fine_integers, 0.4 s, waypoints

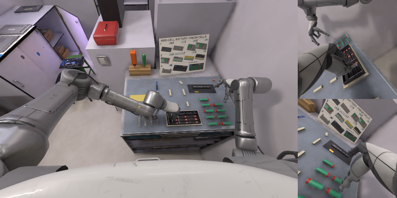R 546 -495 146, 0 0 -100, 100 0 0, 104, tips 9 -10 133, 26 112 135, 7 113 135, -11 43 72. L 422 -168 77, -1 -12 -99, 1 99 -12, 0, tips 17 -43 134, 26 -56 136, 7 -56 135, -11 -45 62. Base. Camera 126 -6 750, 55 -2 -84, -4 -100 0
54584,-49488,14583,-22202,-22195,24,10370,874,-1011,13301,2587,11219,13494,652,11269,13533,-1090,4338,7182,42245,-16823,7737,-206,-31300,1828,0,1720,-4253,13437,2573,-5559,13601,650,-5618,13515,-1072,-4485,6232,0,0,0

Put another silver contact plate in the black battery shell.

54577,-49422,14613,-22206,-22205,20,10370,877,-993,13308,2491,11222,13493,655,11266,13535,-1088,4339,7174,42199,-27050,7723,-471,-31372,1921,39,1822,-5358,13117,2447,-5041,13369,667,-5176,13280,-1069,-4503,6123,7,87,-2
